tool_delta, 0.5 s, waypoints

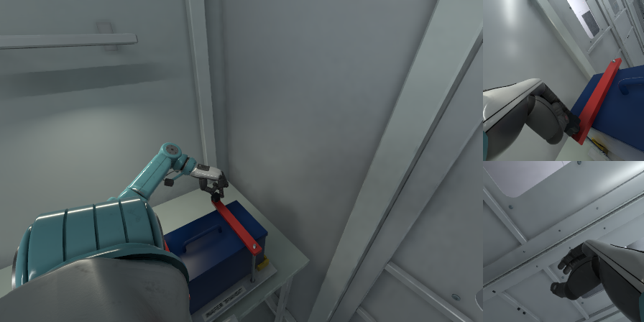R 567 433 -250, 53 85 -3, 75 -46 47, 30, tips 15 24 124, 21 69 125, 4 69 125. L -75 505 558, 33 94 -7, -94 33 -5, 0, tips 21 -44 80, 17 -50 125, 6 -43 75. Base. Head 57 33. Camera 1460, 0 54 84, 100 0 0

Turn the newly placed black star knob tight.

R500500500500500500500t500500500i501499500m500499500 L518525494501497493500t500500500i501504498m500500500 B500500500 E497501
